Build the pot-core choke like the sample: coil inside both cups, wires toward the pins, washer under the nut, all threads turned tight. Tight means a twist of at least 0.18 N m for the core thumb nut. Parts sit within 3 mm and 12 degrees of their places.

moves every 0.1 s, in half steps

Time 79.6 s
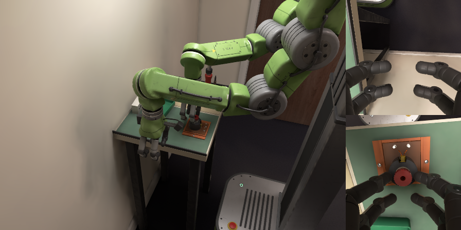C540 R519677457500600500472500404032t518476647i518524647m482520646r482480646e591609485 L487667403500600500468500405030t518523631i518477631m482478630r482523630e563614402

R501498481500374500500m500504501r500496501e491484492 Le498502499
R504500483500376500500
R508498484500374500500r500498501
R511498483499374502500m500501500r500499500
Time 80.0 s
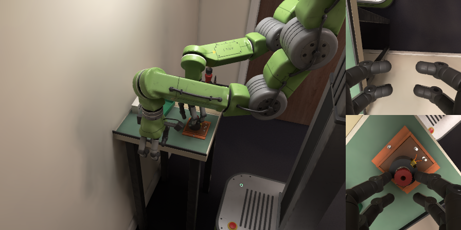C540 R519677453500600500557500418032t518476647i518524647m482523647r482477647e590607483 L487667403500600500468500405030t518523631i518477631m482478630r482523630e563615402

R516498487499374502500r500499500
R520500492500376500500
R521498494500376500500
R521500497500376500500
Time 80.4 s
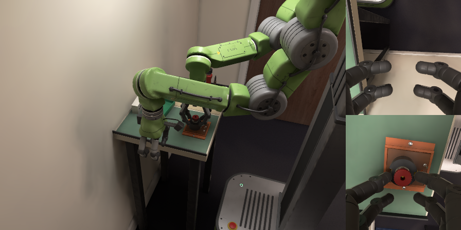C540 R523677451500600500600500491032t518476647i518524647m482523647r482477647e592606483 L487667403500600500468500405030t518523631i518477631m482478630r482523630e563615402

R521498502500376500500
R522500507500374500500
R518498512500376500500
R516500516500376500500
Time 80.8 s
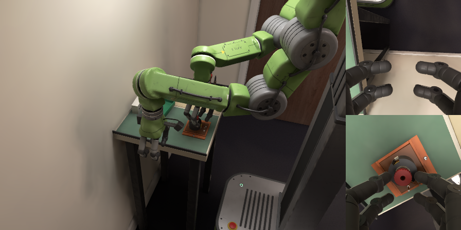C540 R526677452500600500570500571032t518476647i518524647m482523647r482477647e595605485 L487667403500600500468500405030t518523631i518477631m482478630r482523630e563615402

R512498518500376500500
R509500518500374500500
R506498521500374500500
R501500520500374500500
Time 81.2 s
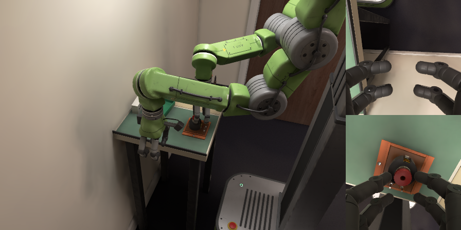C540 R528677456500600500489500599032t518476647i518524647m482523647r482477647e598604486 L487667403500600500468500405030t518523631i518477631m482478630r482523630e563615402

R497500519500376500500
R492498516500376500500
R490498515500376500500
R491498511500402500500e488484499
